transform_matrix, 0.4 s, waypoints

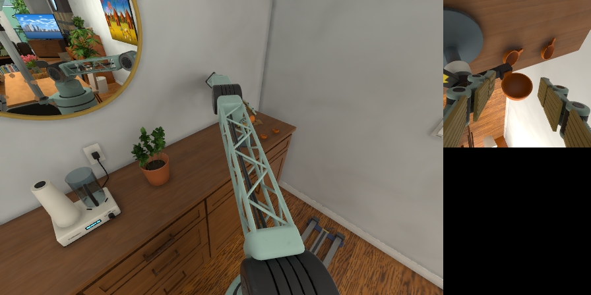R 723 -795 168, -60 -42 -68, -2 -85 53, 70. Camera 42 149 778, 56 -56 -61, -70 -71 0
matrix: 0.800 -0.021 -0.599 0.723 -0.334 -0.846 -0.415 -0.795 -0.498 0.532 -0.684 0.168; gripper: 0.070

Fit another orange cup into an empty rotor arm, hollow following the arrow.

matrix: 0.800 -0.021 -0.599 0.726 -0.333 -0.846 -0.416 -0.794 -0.498 0.532 -0.684 0.182
